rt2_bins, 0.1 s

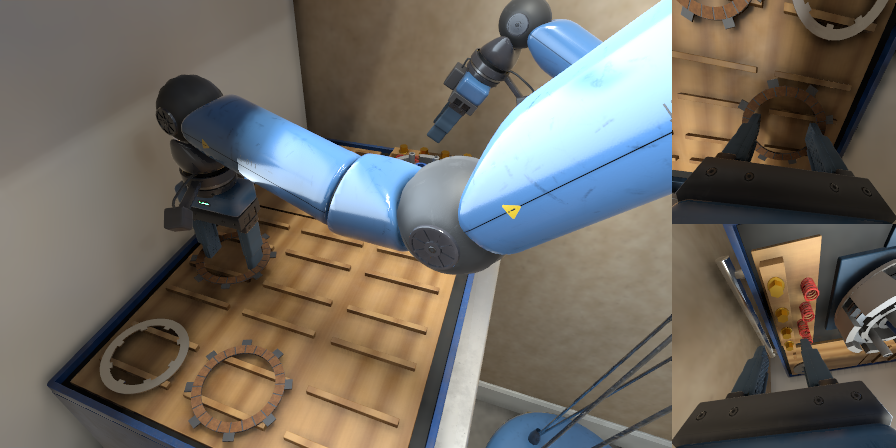R 518 -200 87, 48 13 -87, -25 97 0, 46. L 624 245 54, 0 0 -100, 97 24 0, 64. Base. Camera 208 501 476, 49 -59 -64, -80 -60 -6

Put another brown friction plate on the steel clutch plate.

0 128 128 128 128 128 128 131 120 112 133 128 128 128 76 128 128 128
